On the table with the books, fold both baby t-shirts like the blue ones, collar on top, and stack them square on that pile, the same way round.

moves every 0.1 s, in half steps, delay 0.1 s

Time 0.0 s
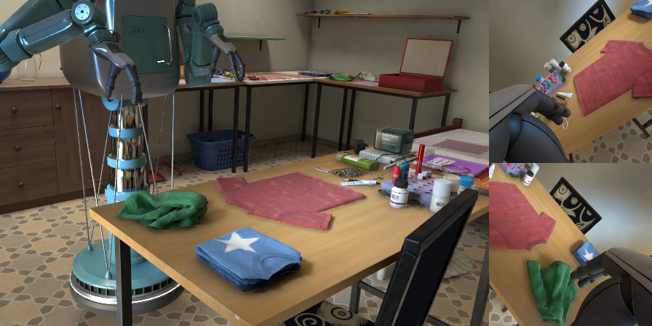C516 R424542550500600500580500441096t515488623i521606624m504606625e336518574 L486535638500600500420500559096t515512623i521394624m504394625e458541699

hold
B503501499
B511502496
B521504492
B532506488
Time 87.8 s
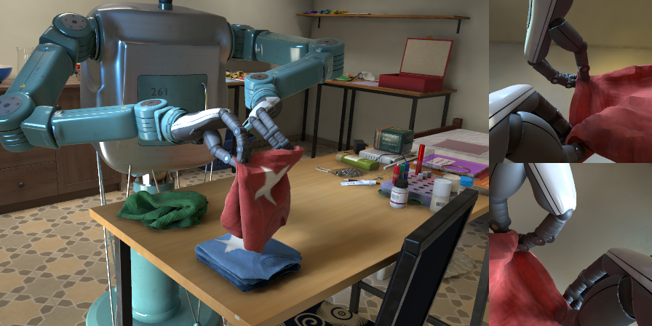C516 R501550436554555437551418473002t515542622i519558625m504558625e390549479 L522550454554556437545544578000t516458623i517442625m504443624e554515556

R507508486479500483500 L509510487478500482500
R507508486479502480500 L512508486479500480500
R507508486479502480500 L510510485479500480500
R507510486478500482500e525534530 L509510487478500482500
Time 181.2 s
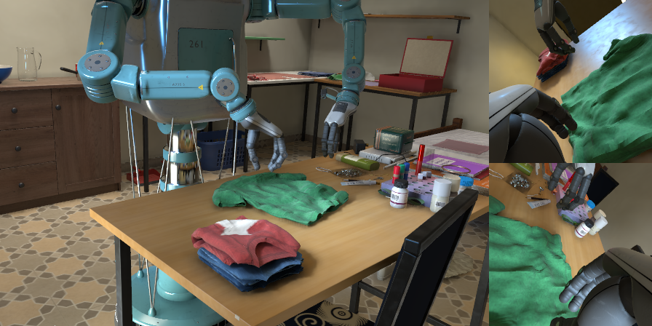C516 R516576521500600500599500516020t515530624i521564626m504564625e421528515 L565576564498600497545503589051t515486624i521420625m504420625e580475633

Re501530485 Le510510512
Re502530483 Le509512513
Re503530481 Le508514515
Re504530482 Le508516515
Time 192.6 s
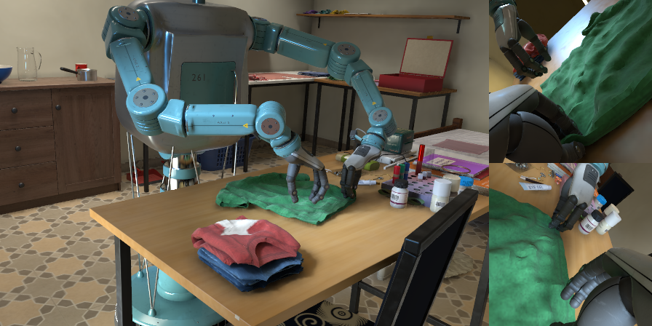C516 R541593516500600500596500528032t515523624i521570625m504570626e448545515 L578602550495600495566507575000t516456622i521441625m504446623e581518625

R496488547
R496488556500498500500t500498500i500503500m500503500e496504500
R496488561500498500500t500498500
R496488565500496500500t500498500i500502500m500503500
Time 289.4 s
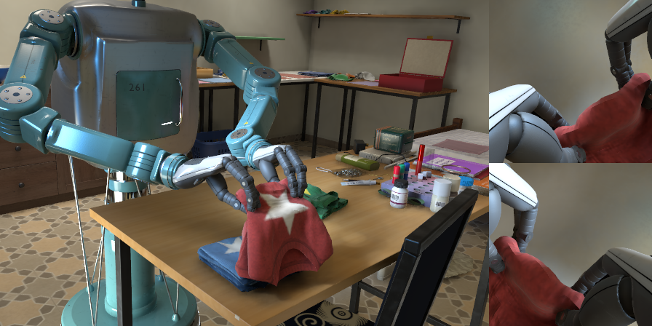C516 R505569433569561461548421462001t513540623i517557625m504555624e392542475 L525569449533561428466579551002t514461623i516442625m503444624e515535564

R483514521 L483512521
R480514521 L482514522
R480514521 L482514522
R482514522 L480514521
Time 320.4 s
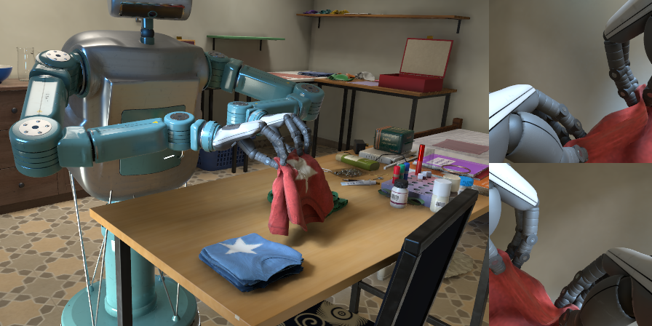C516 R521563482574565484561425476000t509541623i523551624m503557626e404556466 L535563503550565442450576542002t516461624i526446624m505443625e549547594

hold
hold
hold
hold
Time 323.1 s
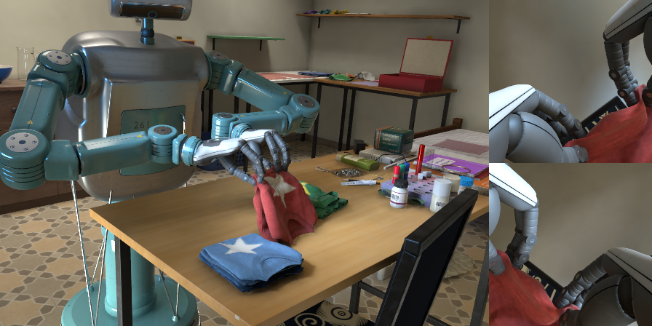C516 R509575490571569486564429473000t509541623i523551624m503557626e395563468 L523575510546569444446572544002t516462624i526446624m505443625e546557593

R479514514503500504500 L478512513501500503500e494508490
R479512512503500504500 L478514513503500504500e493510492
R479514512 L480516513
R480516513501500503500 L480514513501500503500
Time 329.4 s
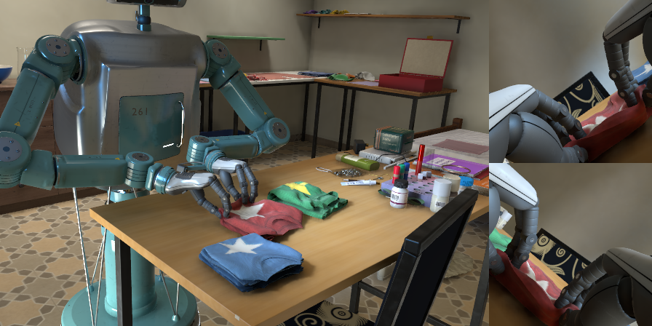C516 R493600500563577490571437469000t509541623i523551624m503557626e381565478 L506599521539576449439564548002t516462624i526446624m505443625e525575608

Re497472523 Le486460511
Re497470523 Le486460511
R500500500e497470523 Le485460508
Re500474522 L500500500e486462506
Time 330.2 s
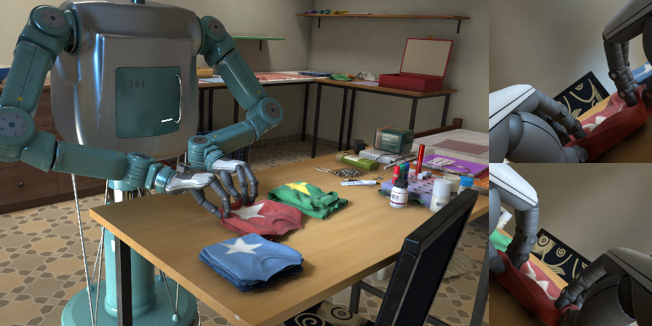C516 R492599500563577490571437469000t509541623i523551624m503557626e380555487 L506599521539576449439563548002t516462624i526446624m505443625e519561610

R500498500 L500498500
hold
hold
hold
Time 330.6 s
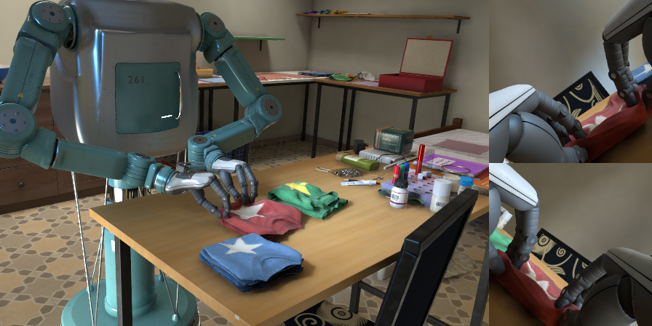C516 R493599500563577490572437469000t509541623i523551624m503557626e380554488 L506599521539576449439563548002t516462624i526446624m505443625e519560610

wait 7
Rt509525489i497486493m502489495 Lt502477491i494512495m499509497
Rt507513495i498495497m501494497 L500500500501500503500t502479492i495511496m499508497
R497500501502500501500t506498500i499506500m501500499 L499498502t501485495i496508497m500505498
R497498501503500504500t506495502i499506501 L497498501503500504500t501495498i499501499m500501499
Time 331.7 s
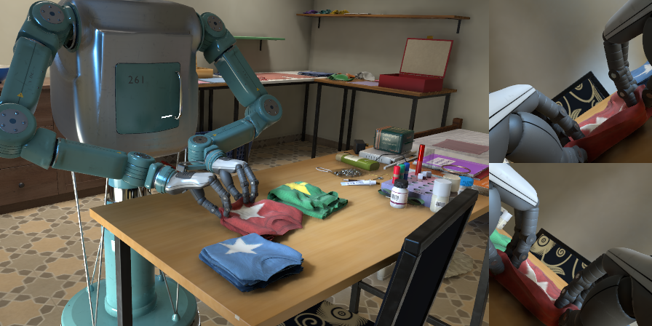C516 R492599500563577490572437469000t510541623i522552625m504558626e380554488 L506599521538577449439563548003t514462624i522445625m504443625e519560611

R497498501502500505500t506489502i499511501m500506500 L497498501504500504500t501506500i499493500m500494500
R496496503502500505500t504493501i499506501m500503500 L497498501504500506500t501503500i499496500m500498500
R496498503504500504500t502490500i499510500m500508500 L496496503502500505500t501509501i499491501m500493500
R495498502504500504500t500499500i500501500m500501500 L494496504504500506500t500505500i500496500m500497500
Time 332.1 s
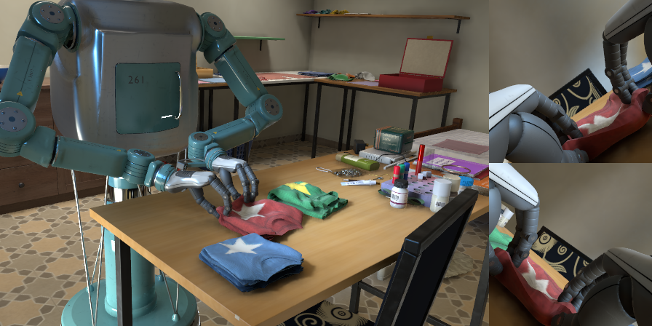C516 R492599500560579492574440468016t516532625i521562626m504562625e380552487 L505599521536579451437559549011t515466624i521440625m504439625e519559611

R494496504504500506500t499497500i500503500m500504500 L493496505505500507500t500506500i500494500m500495500
R491494504504500509500 L491496504505500507500t500502500i500499500m500499500
R487492507504500509500t499497500i500502500m500503500 L487494507504500509500t500503500i500497500m500497500
R487494509506500510500t499499500m500501500 L487492509506500510500
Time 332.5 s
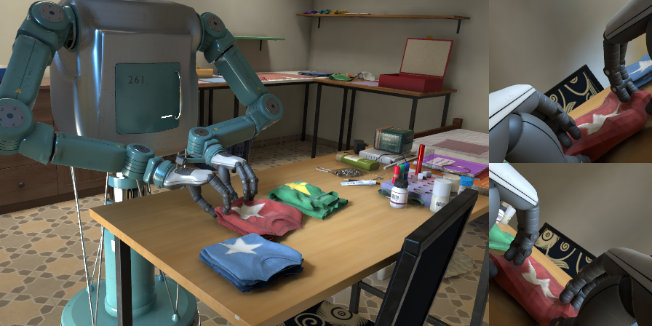C516 R490598501556582494576445466023t516528625i521566626m504566625e380550484 L503598522531583453434554551022t515472624i521435625m504435625e520559611

R487494507504500509500t499499500i500501500m500501500 L489494508504500509500i500498500
R491496504504500506500t500499500i500501500m500501500 L491496504504500506500t500501500m500499500
R499490502502500505500e507482490 L497492501504502504500t500501500m500499500e508488497
R505482498499500506500t500498500i500501500m500501500 L505484498507504504500t500502500i500498500m500498500
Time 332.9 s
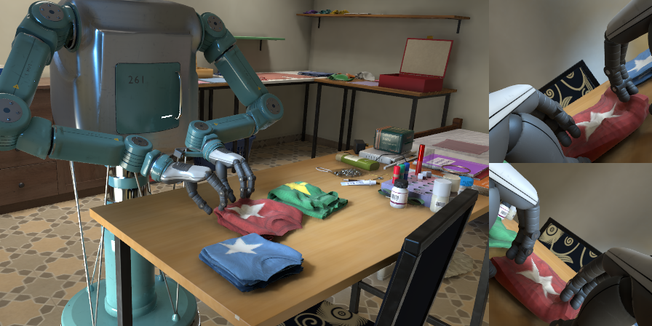C516 R487597503552586497579451464026t515527625i521567626m504567625e380547482 L501597524527586456431549553025t515473624i521433625m504433625e520558612

R511472496499500511500i500502500m500502500 L515472496510504503500
R514466494499502515500m500501500 L519464494513504504500t500503500i500497500m500497500
R518458491498502517500t500498500i500502500m500502500 L524458492517506506500
R519460489497502519500 L527460491519506507500t500502500i500498500
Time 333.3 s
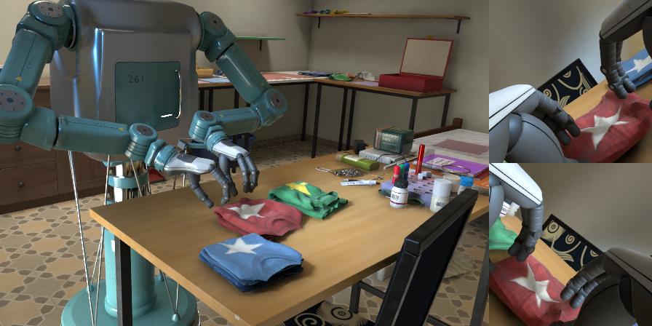C516 R490591501544590496583457464029t515525625i521569626m504569625e386540478 L504591523523590462431542559030t515476624i521430625m504430625e525553611

R521468490499502520500t500497500i500502500m500502500 L528468489519506507500
R521476488499502520500t500499500 L528476489517506506500t500501500i500499500m500499500
R527488482502500519500t500498500m500501500e547460487 L532488485516506508500e525468490
R531496478502500519500m500501500 L537496480516506508500
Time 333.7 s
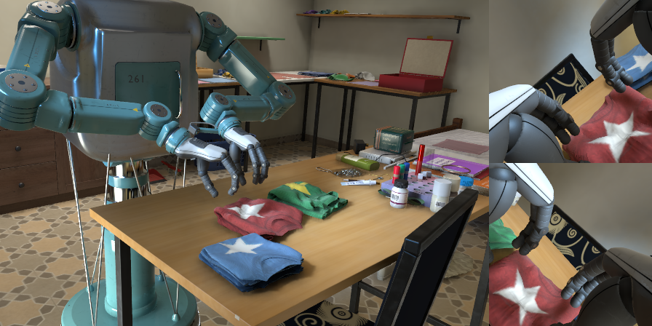C516 R493585499531595494587469463033t515523625i521571626m504571625e395532475 L509585521516595474432530567033t515477624i521429625m504429625e530547609

R538500472504502520500 L545500473517506511500
R544502466504502522500i500501500m500501500 L550502467519504512500t501501500
R551504461504500522500 L556502463519504512500
R555504458506500523500 L558504460518504513500
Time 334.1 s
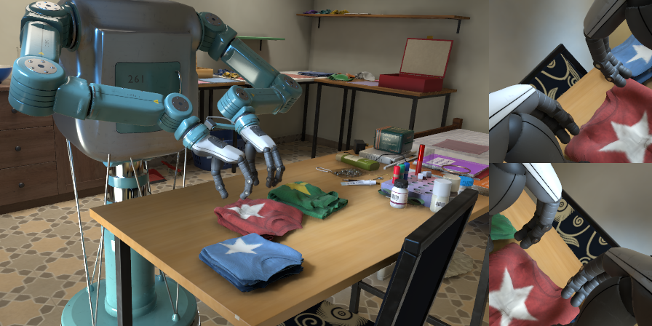C516 R501585493517599497591484462035t515522625i521572626m504572625e407525475 L519586516508599486433516573034t515478624i521429625m504428625e534541605

R555504456507500521500e571464520 L560504456518506513500e509466464
R555504456505500521500e572468527 L560504456518506513500
R553506457505502521500 L556506459517504511500
R549508460506502519500 L551508461515504510500i500499500m500499500
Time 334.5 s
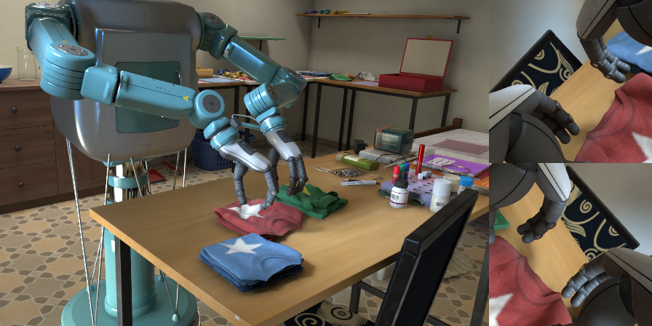C516 R512587484500600501592500462035t515522625i521572626m504572625e422519481 L531587507498600499435499576035t515478624i521429625m504428625e535535596

R543508463504500515500 L546508465513504509500
R536510469503500513500 L539510470512502508500
R525512477502500510500 L528512480509500504500
R516514486 L518512487505500503500
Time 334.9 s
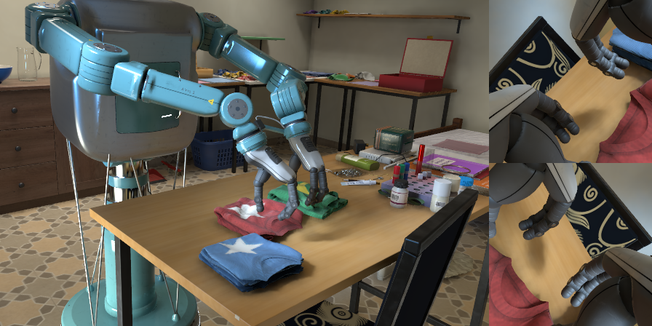C516 R521589477489599505592512461035t515522625i521572626m504572625e435520492 L540589501492599509437487577035t515478624i521428625m504427625e532532588

R507516490499500502500 L508516493
R503522495 L504522497
R501530498 L500532500
R500536500 L499536502
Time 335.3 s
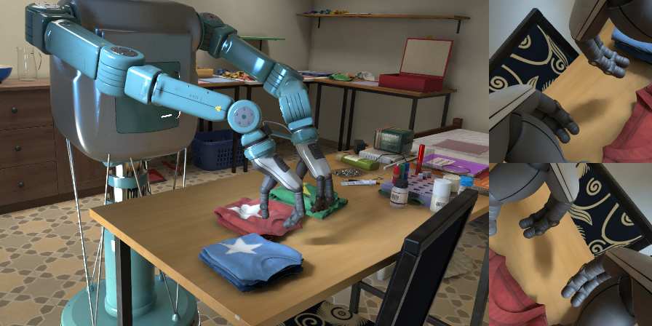C516 R522593476487599505591514462035t515522625i521572626m504572625e438523497 L541593499491599511437485577035t515478624i521428625m504427625e530534586

R500532500 L499534502
R500528500 L500528500
R500522500 L500522500
R500518500 L500516500
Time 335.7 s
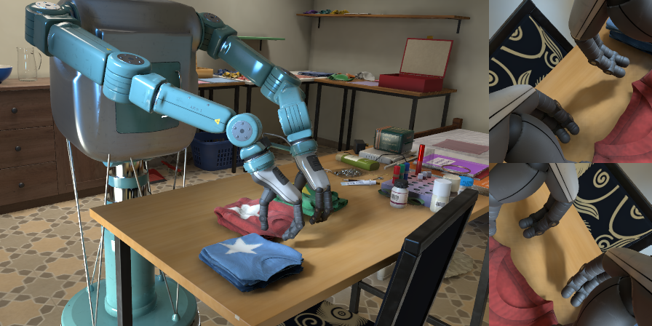C516 R522599476488599505591513462035t515522625i521572626m504572625e440526502 L541599499491599511437485577035t515478624i521428625m504427625e528536585

R500514500 L500512500
R500510500 L500512500
R500508500
R500506500 L500506500
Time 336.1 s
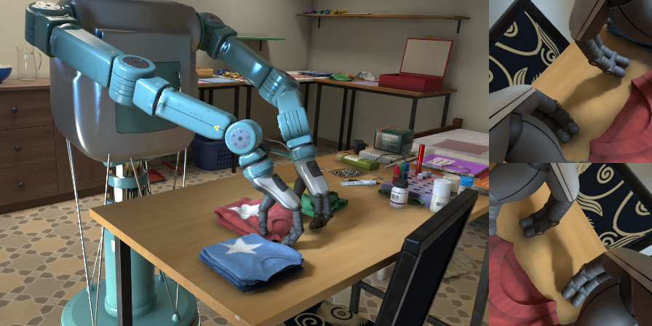C516 R522602476488599505591513462035t515522625i521572626m504572625e442527505 L541602499491599511437486577035t515478624i521428625m504427625e528537585

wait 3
Rt501499499
Rt501501499i500498500m500499500 Lt500499500i500502500m500502500
Lt500497500
R498502499t500502500i500497500m500498500 L499500502t500492499i500505499m500503499
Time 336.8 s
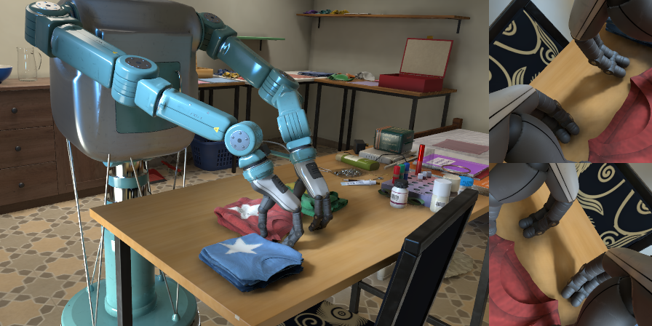C516 R522602476488599505591513462034t515522624i521571626m504571625e442527506 L541602499491599511437486577033t516477624i521429625m504429625e527537585

R497502501i500497499m500499500 L498500504t501485496i500509498m501505498
R495502502t501508499i500494498m500497499 L498502504t501484496i500510498m501506498
Rt501516496i500489497m500494498 L498502504t499504501i500498501m500500501
R497502501t502519495i499488497m500493498 Lt499507502i500496501m500498501
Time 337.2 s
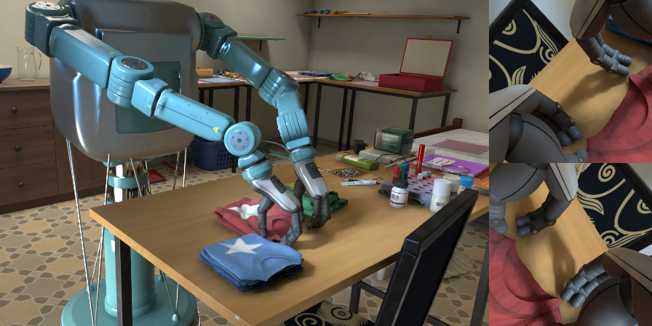C516 R521602476487599505591513461027t515526624i521566624m504569625e441527504 L541603500491599511437486577012t516463621i521438623m505434624e528537586

R496502503t502522493i499486496m500492498 L496500503t500499500i500501500m500501500
Rt502519493i499487496m500492498 L496500503t500500502i500502501m500504501
R496500500i500490497m500493498 L496500503
Rt501508497m500495499 Lt499501502i500502501m500504501
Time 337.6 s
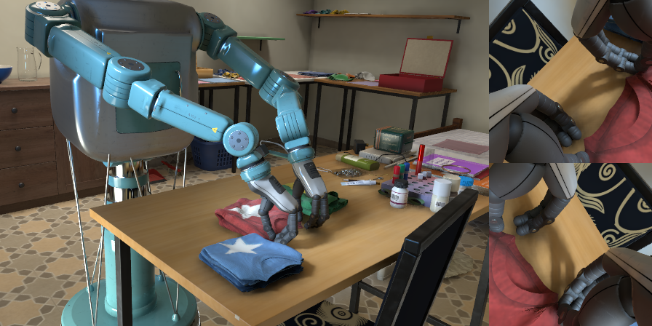C516 R520603476488599505591513462000t516546618i520555622m504558622e439528501 L540603501491599511437486577018t515469624i521436625m504435625e528538587

R497500501t501506498i500491497 L498502504t500497499i500502499m500501499
R497500501t501505499i499492498m500498501 L498502504t501491497i500506498m500503498
R496502500t501505499 L498502504t501486496i500509498m500505499
R496502503m500498501 Lt501484494i499510497m500506498e504494502
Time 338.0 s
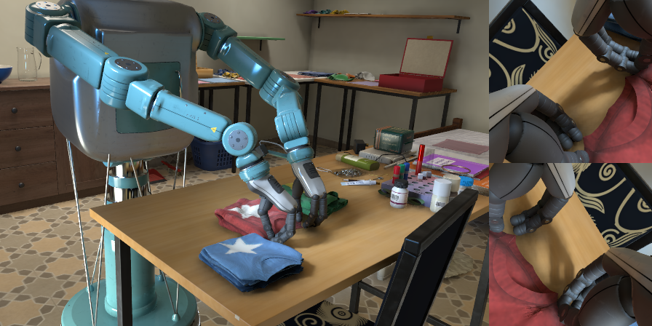C516 R520603476488599505591513461000t516545620i520554623m504555622e437528499 L540603501491599511437486577006t516461622i521442624m504439624e528538587

R496502503i500491497 L498500504t502480492i499513496m500507498
R496500503t501508498i500490497m500498500 Lt502481491i499513494m500507497
R495500502t501509497i500489496m500498499 L496502503
Rt502512495i499487495m500497499 L496502503t503486494i499513495
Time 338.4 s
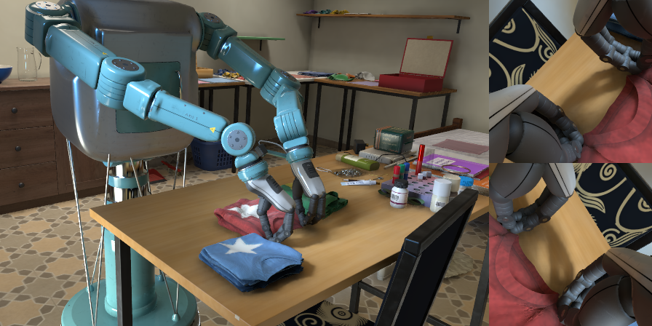C516 R519603477488599505591513461000t516545621i521553624m504553623e436528498 L539603502491599511437486577000t515452619i521445623m504446622e529538588

R497502501t503518492i499483493m501495498 Lt500511505i501496502m500496503
R497502501t503518491i499483492m501495498 L498500504t500507505i501499502m500499503
Rt504518491m500495498 Lt500505504i501501502m500500503
Rt504519491i503481491m500495498 Lt500499502i500503501m500503501
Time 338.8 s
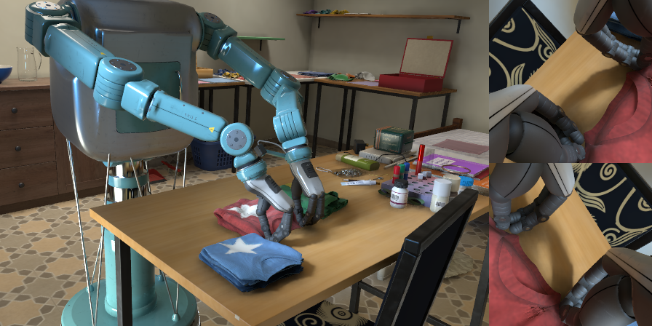C516 R519603477488599505591513462000t514546620i516554625m504552622e435528497 L539603502491599511437486577000t515459624i521444626m504444625e529538588

Lt501495500i500506500m500505500
Rm501495498 Lt501495500i500507499m500506500
Rt504518491i499481491 Li500507498m500506499
Rm500494498 Lt500495499m500504499
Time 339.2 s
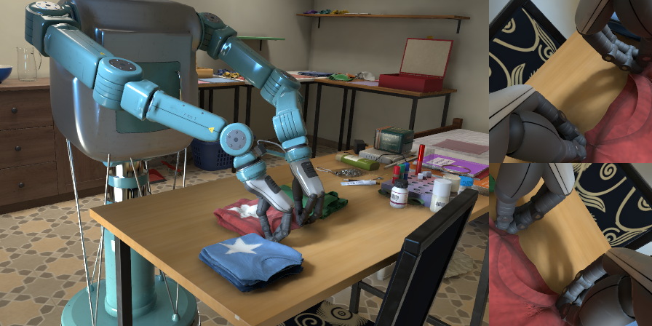C516 R518603477488599505591513462000t515548620i522553625m505551623e435528497 L539603502491599511437486577000t515457626i522448626m504449626e529538588

Lt502483494i499513495m500506497
Rt504518491i498481491 Lt503472488i497519491m501509495
Rt504519491 Lt505465483i496524489m501511494
hold
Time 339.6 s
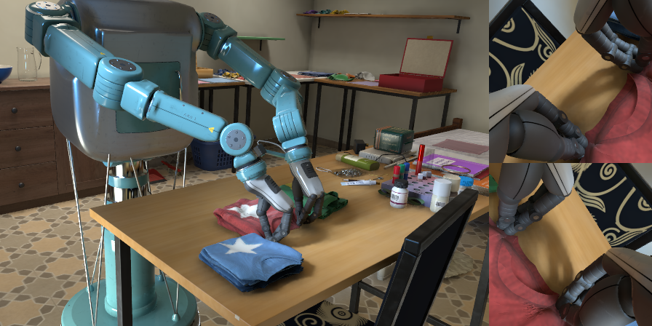C516 R518603477488599505591513462000t515548620i522552625m504550623e435528497 L539603503491599511437486577000t514453624i523451625m504451625e529538588

Rt504519490i497481491m501495497 Lt505469484
Rt504519490m501494497 Lt506469484m501511494
Ri497480491
L501498498t505477489i497515493m501508496
R500500500 L501494498498500499500t503490496i498508497m500504498
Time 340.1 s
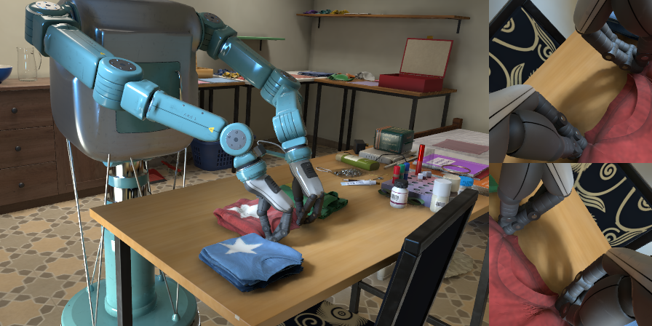C516 R519603477488599505591513462000t515548621i521552625m504550623e435528497 L539603502491599511437486577000t514453624i522451625m505451625e529538588

Rt504520490i498479490 L503488499496500498500t502506500i499496500m499495500
R498498499 L503484499497500496500t501506501i499499500m499500500
R497496501m500494497 L504484497497500496500t501506500i500495500m500495500
L501486498t502501500m500499500
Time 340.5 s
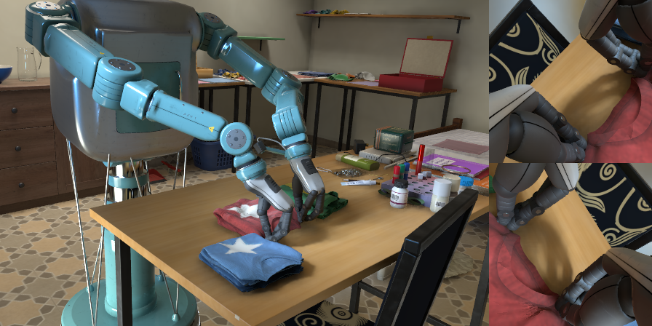C516 R518603477488599505591513462000t514548621i522552626m504549623e435528496 L539600502493599509437489577000t513460625i521451625m504449626e530537589

R499494502 L502490501t502505500i500492501m500493500
Rm501494497 L502492501t502499500m500499500
R500494500 L499494502t501504500i500492500m500495500
R500494500 L497494501t501499500i500494501m500501500
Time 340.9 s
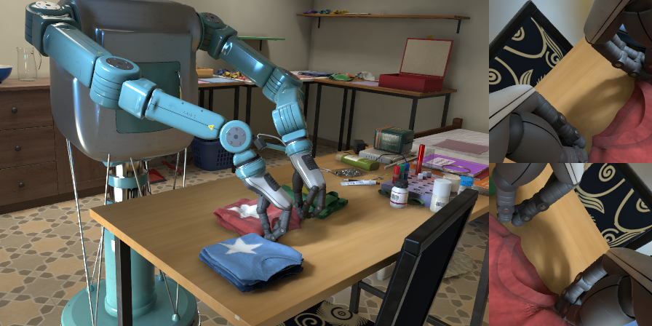C516 R518602477488599505591513462000t514548621i522552626m504549623e434527495 L540598502493599509437489577001t515462625i521446627m504445625e531536590

R500492500 L497496501t500505500i500493499m500495500
R497492501t504521489 L499496502t500500499i500499499m501500500
R497492501e500488491 L498498504t500506500i500495499m500494500
R499494502 Lt500501500i500499500m500499500
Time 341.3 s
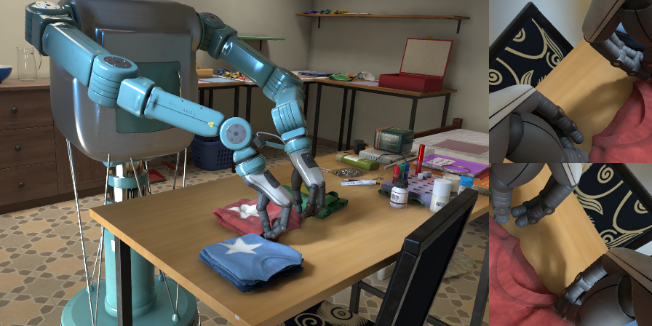C516 R518600477488599505591513461000t514548621i522552626m504549623e433526494 L539597502493599509437489577008t515464624i521441625m504442625e531536590

R499494502 L497502501t500506500i500494500m500494500
R500494500 L497506501t500502500i500499500m500499500
R500494500 L497510501t500507500i500494500m500494500
R499496502 L499514502t500511500i500490500m500490500
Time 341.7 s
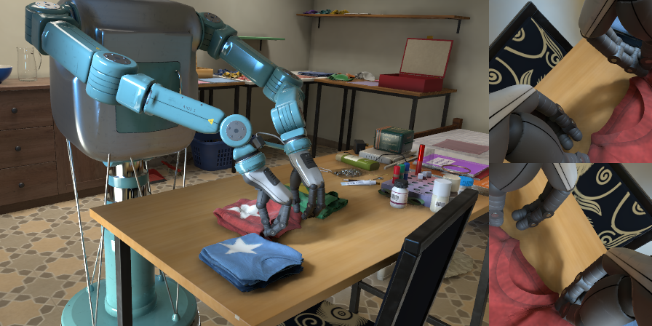C516 R518599478488599505591513462000t514548621i522552626m504549623e433524493 L539598503493599509437489577017t515469625i521437626m504437625e531537590

R497496501 L499518502t500512500i500488500m500488500
L499518502t501500500i500501500m500501500
R500498500 L500514500t500501500i500499500m500499500
L500508500t500504500i500497500m500496500
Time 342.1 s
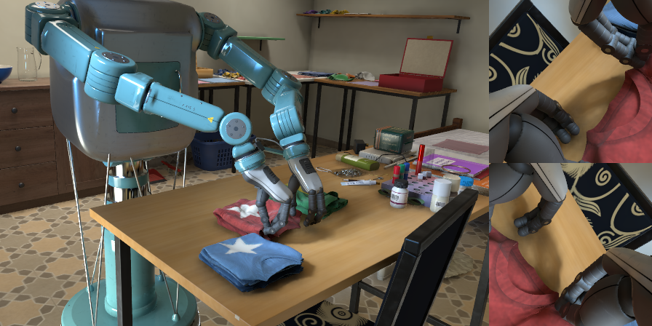C516 R517598478488599505591513462000t514548621i522552626m504549623e433524492 L539602503493599509437489577030t515476625i521431626m504431625e530538590

L500504500i500494500
Lt500505500m500496500
Lt500504500
R500500500 Lt501503500
hold
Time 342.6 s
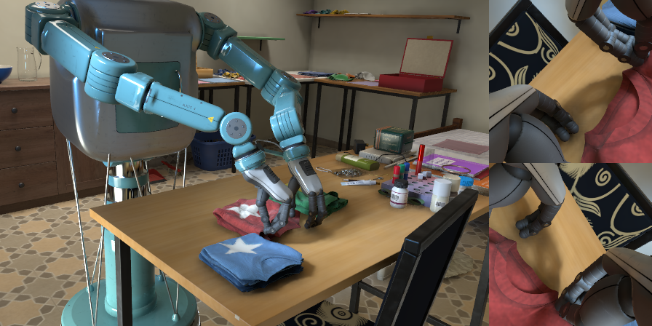C516 R518598478488599505591513462000t514548621i522552626m504549623e433524492 L539602503493599509437489577043t515483625i521425626m504425625e530538590

hold
L499502502t500497500i500502500m500501500
L498502504t500492499i500505499m500503499
Lt500495500i500503500m500504500
L496502503t500493499i500505499m500503499
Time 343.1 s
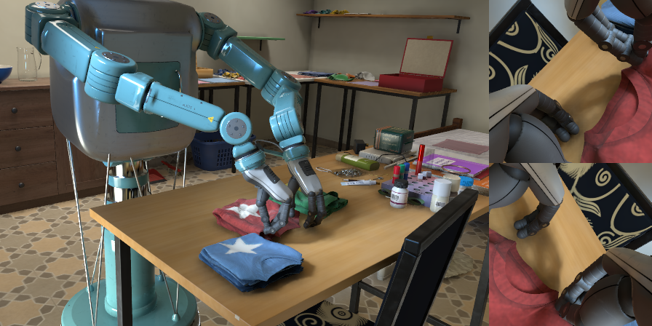C516 R518598478488599505591513462000t514548621i522552626m504549623e433524492 L538602503493599509437489577035t515478624i521429625m504427625e530538591

L496502503t500499500i500501500m500501500
L498502504t500498500i500502500m500501500
L498502504t501489498i500507499m500504500
Lt500497500i500504500m500504500
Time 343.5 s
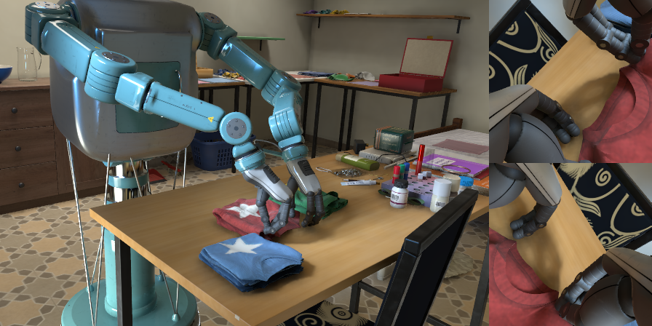C516 R518598478488599505591513462000t514548621i522552626m504549623e433524492 L538602504493599509437489577031t515476624i521431625m504429625e530539591

L497502501t500498500m500504500
L497502501t500496499i500503499
L498502504t502483495i500511497m500505498
L498502504t503473490i499518494m500509497
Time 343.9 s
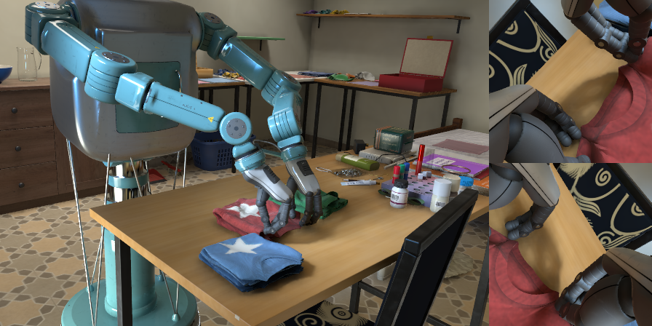C516 R518598478488599505591513462000t514548621i522552626m504549623e433524492 L537603505493599509437489577015t516467622i521438624m504434624e530539592

L498502504t503477491i499515495
Lt501486494i499510496m500507498
L498500504t502489496i500511496m500505499
Lt502488496i500512496
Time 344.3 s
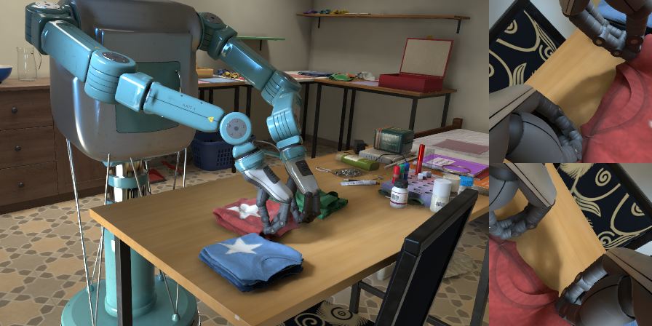C516 R518598478488599505591513462000t514548621i522552626m504549623e433524492 L537603505493599509437489577000t516453618i520445622m504444622e530539592

L496500503t502487495i500513496m500503500
L496500503t502487494i499514495m500504500
Lt502486494i499515494
L498502504i499516493m500504499
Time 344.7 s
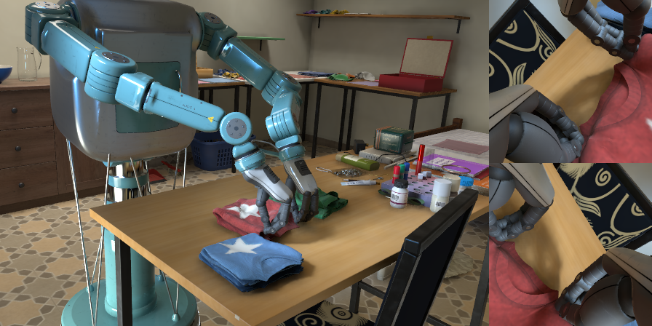C516 R518598478488599505591513462000t514548621i522552626m504549623e433524492 L536603506493599509437489577000t515452619i521445624m504447622e530540593

L498502504t503484493i499517493m501504499
L498502504t503484492m501504499
Lt503483492i497517493m500505499
Lm500505498
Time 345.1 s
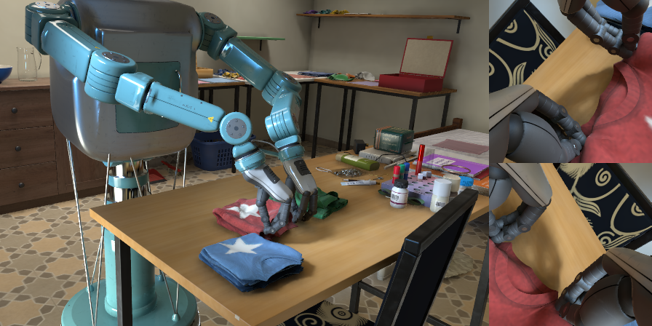C516 R518598478488599505591513462000t514548621i522552626m504549623e433524492 L536603506493599508437489577000t515450620i523448624m504448623e530540593

Lm500505498
Lt504483491i496516492m501506497
Lt501507504i498501501m500501502
Li498501501
Lt500505504i497502501m500502502
L500504500500500500500t501501502i499505499m500504500
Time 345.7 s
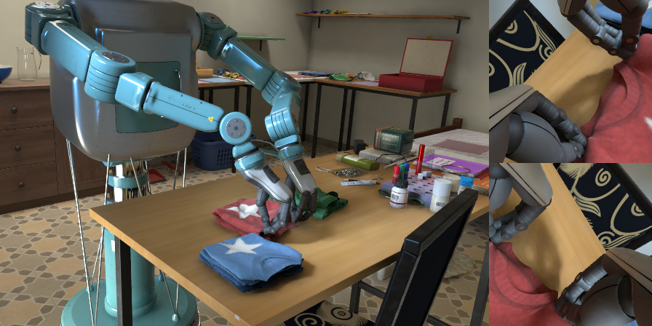C516 R517598478488599505591513462000t514548621i522552626m504549623e433524492 L536603506493599508437489577000t514456623i522448626m504449625e530540593

Lt501498501m500505500
Lt501497500
L499504502t502491496i498509496m500504497
R500498500 L499502502t503479491i497517493m501508495
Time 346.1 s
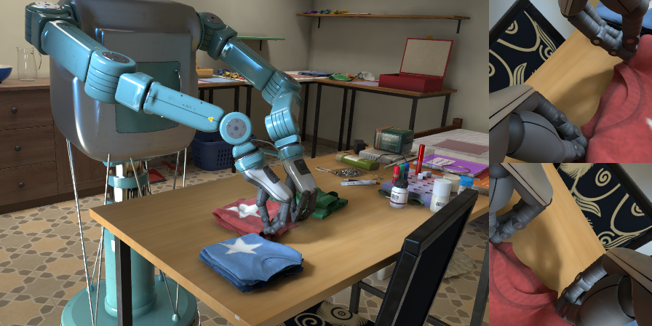C516 R517598478488599505591513462000t514548621i522552626m504549623e433524492 L536603506493599508437489577000t514455624i522449626m504451626e530540593

R500494500 L499498502t505470484i497523489m501511493
R497490501 L499492502t505472485
R496486503 L497486501498500499500
R495484502501500498500 L496480503
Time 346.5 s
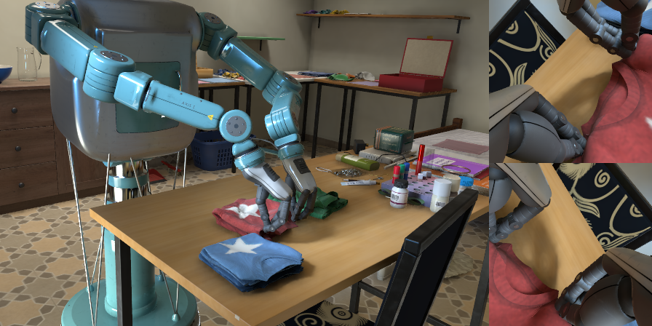C516 R517596478488599505591513462000t514548621i522552626m504549623e432523491 L536601507493599508437490577000t514453623i522450626m507451626e531539594

R494480504499500497500 L496478504498502499500i497522489
R494478504 L496474504e513486506
R495478506499500497500 L496472504
R493476505 L496472504498500499500
